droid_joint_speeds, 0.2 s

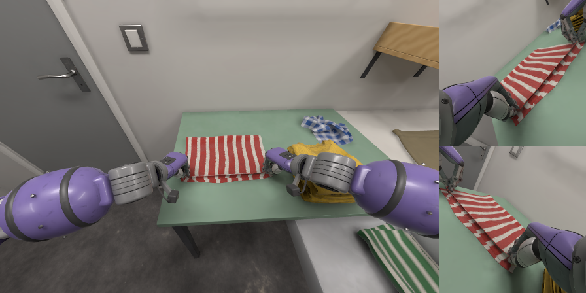R joints 77 66 -69 126 29 -47 51, 493 -168 823, 19 8 -98, 90 39 21, 0, tips 14 46 124, 22 50 126, 6 51 127, -12 47 122. L joints 76 57 -71 131 18 -63 63, 477 121 822, 20 -6 -98, -93 29 -21, 0, tips 14 -49 123, 22 -52 126, 3 -48 126, -12 -47 122. Torso joints 369. Base. Head 0 45. Camera 185 0 1251, 71 0 -71, 0 -100 0

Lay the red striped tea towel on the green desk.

[0.00, 0.00, 0.00, 0.00, 0.01, 0.00, 0.00, 1.00, 0.003, -0.005, 0.004, 0.000, 0.000, 0.000, 0.000, 0.000, 0.000, 0.000, 0.000, 0.000, 0.00, 0.00, 0.00, 0.00, 0.00, 0.00, 0.00, 1.00, 0.000, 0.000, 0.000, 0.003, -0.013, 0.014, 0.000, 0.000, 0.000, 0.000, 0.000, 0.000, 0.000, 0.000, 0.000, 0.00, 0.00, 0.00]
